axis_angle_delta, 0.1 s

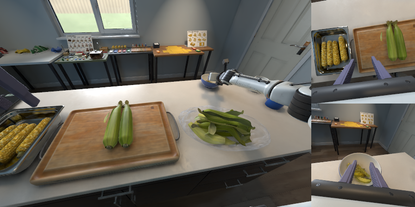R 767 -577 78, 81 -37 -45, -42 -91 0, 46. L 449 303 260, 21 -1 -98, -5 -100 0, 60. Base. Head -12 41. Camera 152 -17 452, 74 -16 -66, -21 -98 0

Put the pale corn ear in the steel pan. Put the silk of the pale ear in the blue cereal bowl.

right position: -1.2 0.6 1.5; rotation: -0.12 0.03 -0.99 0.1
left position: 0.0 0.0 0.0
base: 0.0 0.0 0.0
head: -0.1 0.0
